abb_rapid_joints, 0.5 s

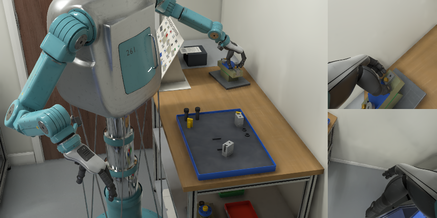R joints -22 29 46 124 53 -83 -15, 287 -482 1093, 0 0 -100, 100 0 0, 96, tips 15 -12 123, 21 106 124, 4 106 125. L joints -45 55 28 78 46 -27 31, 219 706 959, 1 6 -100, -74 -67 -4, 36, tips 15 -22 125, 24 -73 126, 7 -72 125. Torso joints 513. Base. Camera 910 -1150 1888, -44 73 -52, 86 51 -1
T_ROB_R: MoveAbsJ [-22.3,29.0,46.0,123.7,52.9,-83.1,-14.9], vmax, fine, tool0;
T_ROB_R: g_MoveTo 96.0;
T_ROB_R: Set_thumb [15.0,-12.0,123.1];
T_ROB_R: Set_index [21.2,105.6,124.3];
T_ROB_R: Set_middle [4.0,106.3,125.3];
T_ROB_L: MoveAbsJ [-45.1,55.2,27.5,78.5,45.7,-26.9,31.3], vmax, fine, tool0;
T_ROB_L: g_MoveTo 35.6;
T_ROB_L: Set_thumb [14.5,-21.8,124.6];
T_ROB_L: Set_index [23.6,-72.5,125.6];
T_ROB_L: Set_middle [6.5,-72.3,125.4];
Set_torso [512.8];
Set_base [0.0,0.0,0.0];

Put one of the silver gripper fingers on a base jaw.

T_ROB_R: MoveAbsJ [-22.3,28.8,45.8,123.5,52.7,-82.9,-15.0], vmax, fine, tool0;
T_ROB_L: MoveAbsJ [-42.6,48.9,29.3,96.5,29.1,-42.2,43.7], vmax, fine, tool0;
T_ROB_L: Set_thumb [14.7,-21.9,124.5];
T_ROB_L: Set_index [24.0,-72.1,125.6];
T_ROB_L: Set_middle [6.5,-72.4,125.3];
Set_torso [514.4];
